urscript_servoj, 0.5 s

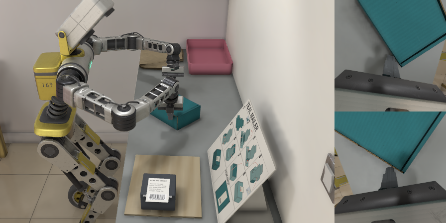R joints 84 42 -84 98 -85 76 -30, 469 -119 71, 3 31 -95, 99 -11 0, 0. L joints 77 39 -73 88 93 -86 131, 494 137 70, -3 -31 -95, -99 10 -1, 0. Torso joints 331. Base. Camera 380 -1558 1001, 4 85 -53, 100 -5 0
servoj([1.4616, 0.7404, -1.4741, 1.7082, -1.4903, 1.3316, -0.5180]) # right
rq_move(255) # right
servoj([1.3381, 0.6796, -1.2804, 1.5281, 1.6155, -1.4944, 2.2853]) # left
rq_move(255) # left
set_torso([0.331])
set_base([0.000, 0.000, 0.0000])

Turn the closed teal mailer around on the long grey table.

servoj([1.4706, 0.5873, -1.4589, 1.3961, -1.4683, 1.3633, -0.6775]) # right
servoj([1.2940, 0.7937, -1.2649, 1.8163, 1.6069, -1.4771, 2.4540]) # left
set_base([0.000, 0.000, -0.0001])
